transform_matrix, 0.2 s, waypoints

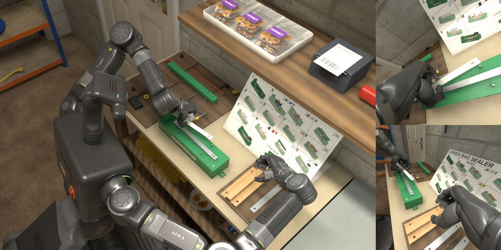R 522 -303 950, -28 43 -86, 64 75 17, 35, tips 15 22 124, 21 72 125, 4 72 125, -12 73 122, -28 74 109. L 439 33 917, -2 0 -100, -94 -35 1, 6, tips 18 -32 107, 18 -60 108, 7 -45 64, -10 -42 57, -21 -42 52. Base. Camera -15 -746 2000, 32 55 -77, 86 -51 0
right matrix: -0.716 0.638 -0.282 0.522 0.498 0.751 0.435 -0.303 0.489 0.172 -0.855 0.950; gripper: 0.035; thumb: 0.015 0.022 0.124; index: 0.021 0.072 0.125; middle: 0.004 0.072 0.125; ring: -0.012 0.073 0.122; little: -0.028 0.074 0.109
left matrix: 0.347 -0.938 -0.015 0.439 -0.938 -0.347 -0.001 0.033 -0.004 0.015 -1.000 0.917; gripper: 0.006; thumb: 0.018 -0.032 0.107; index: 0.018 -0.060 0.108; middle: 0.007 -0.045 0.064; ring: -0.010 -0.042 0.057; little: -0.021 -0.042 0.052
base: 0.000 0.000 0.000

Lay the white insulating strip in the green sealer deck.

right matrix: -0.716 0.638 -0.282 0.522 0.498 0.750 0.435 -0.303 0.489 0.171 -0.855 0.950
left matrix: 0.221 -0.975 -0.014 0.442 -0.975 -0.221 -0.010 -0.010 0.007 0.016 -1.000 0.904; gripper: 0.000; thumb: 0.018 -0.035 0.104; index: 0.019 -0.055 0.106; ring: -0.011 -0.041 0.058; little: -0.021 -0.041 0.053
